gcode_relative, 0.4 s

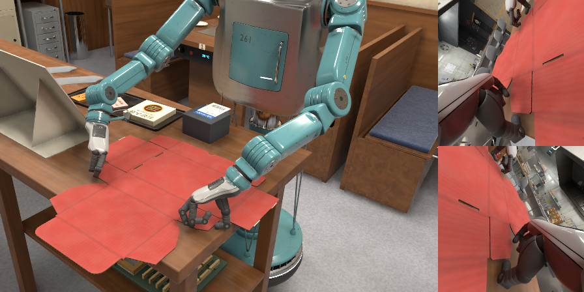R 657 -185 -1, 26 -9 -96, 64 76 9, 28, tips 15 17 107, 16 77 108, 6 43 74. L 656 192 -1, 25 10 -96, -64 76 -9, 29, tips 15 -17 107, 16 -77 108, 6 -44 75. Base. Camera 1260 602 630, -74 -47 -48, -57 82 6

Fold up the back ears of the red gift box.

T1 G91 G1 X0.0 Y8.5 Z1.4 A0.0 B0.0 C0.0 S28.1
T2 G91 G1 X0.0 Y-8.6 Z0.4 A0.0 B0.0 C0.0 S28.7
